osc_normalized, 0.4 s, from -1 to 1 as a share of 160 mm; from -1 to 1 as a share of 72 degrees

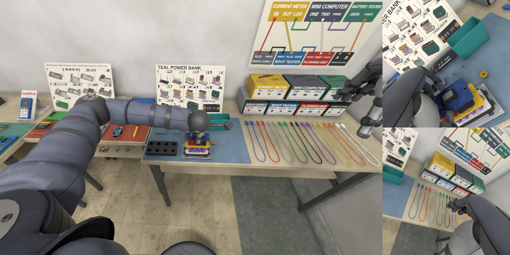R 445 -193 440, 0 0 -100, 100 0 0, 96, tips 15 -12 123, 21 106 124, 4 106 125, -13 107 122, -28 104 102. L 543 146 116, -2 5 -100, -95 -30 1, 26, tips 17 -19 107, 17 -75 108, 6 -45 63, -10 -42 56, -22 -42 51. Base. Camera 126 28 620, 66 24 -71, 34 -94 0

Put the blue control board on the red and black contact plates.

[0.000, 0.000, 0.000, 0.000, 0.000, 0.000, -1.00, 0.000, 0.000, 0.000, 0.000, 0.000, 0.000, 0.000, 0.000, 0.000, 0.000, 0.000, 0.000, 0.000, 0.000, 0.000, -0.005, -0.001, -0.048, -0.003, 0.001, -0.002, 0.78, 0.000, 0.000, 0.000, 0.000, 0.000, 0.000, 0.000, 0.000, 0.000, 0.000, 0.000, 0.000, 0.000, 0.000, 0.000, 0.000, 0.000, 0.000]
